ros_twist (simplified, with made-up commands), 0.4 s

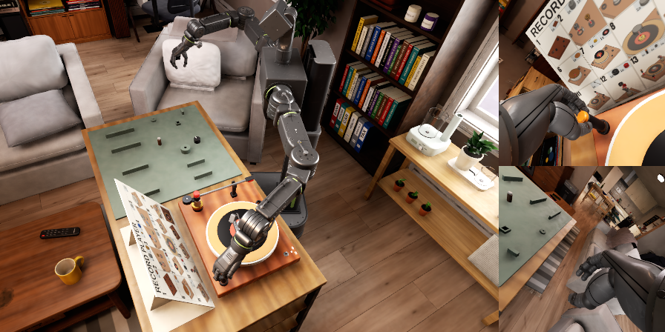R 522 -283 181, 0 0 -100, 94 34 0, 31, tips 13 18 105, 20 61 105, 6 61 106, -8 34 56, -18 32 50. L 286 806 117, 0 0 -100, -75 -66 0, 13, tips 12 -27 104, 20 -53 105, 5 -52 104, -8 -36 47, -19 -35 42. Base. Camera 285 1257 1067, -7 -68 -73, -100 4 6

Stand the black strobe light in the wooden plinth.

right_twist: {linear: {x: 0.000, y: 0.000, z: 0.000}, angular: {x: 0.00, y: 0.00, z: 0.00}}
right_gripper: {position: 0.031}
right_thumb: {thumb_x: 0.000, thumb_y: 0.000, thumb_z: 0.000}
right_index: {index_x: 0.000, index_y: 0.000, index_z: 0.000}
right_middle: {middle_x: 0.000, middle_y: 0.000, middle_z: 0.000}
right_ring: {ring_x: 0.000, ring_y: 0.000, ring_z: 0.000}
right_little: {little_x: 0.000, little_y: 0.000, little_z: 0.000}
left_twist: {linear: {x: -0.001, y: -0.004, z: -0.006}, angular: {x: 0.02, y: -0.01, z: 0.00}}
left_gripper: {position: 0.000}
left_thumb: {thumb_x: 0.000, thumb_y: 0.000, thumb_z: 0.000}
left_index: {index_x: 0.000, index_y: 0.000, index_z: 0.000}
left_middle: {middle_x: 0.000, middle_y: 0.000, middle_z: 0.000}
left_ring: {ring_x: 0.000, ring_y: 0.000, ring_z: 0.000}
left_little: {little_x: 0.000, little_y: 0.000, little_z: 0.000}
cmd_vel: {linear: {x: 0.000, y: 0.000}, angular: {z: 0.000}}
